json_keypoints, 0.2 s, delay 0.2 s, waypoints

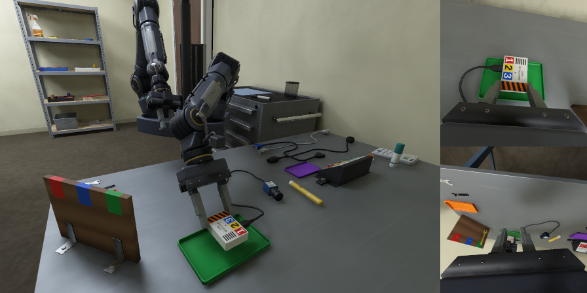R 462 86 151, 55 36 -75, -71 67 -20, 28. L 774 320 53, 46 42 -78, 70 -72 2, 54. Camera 1152 382 372, -92 -15 -37, -17 99 3
{"right": {"points": [395.5, 42.8, 242.0, 478.4, 69.7, 156.2, 444.6, 101.7, 146.7]}, "left": {"points": [718.7, 269.2, 147.0, 800.1, 293.1, 54.2, 748.2, 346.4, 52.4]}}

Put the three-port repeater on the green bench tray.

{"right": {"points": [394.4, 41.6, 240.8, 478.4, 68.9, 156.2, 444.8, 101.2, 146.6]}, "left": {"points": [719.0, 269.5, 144.4, 797.2, 297.0, 51.7, 751.8, 343.5, 50.0]}}
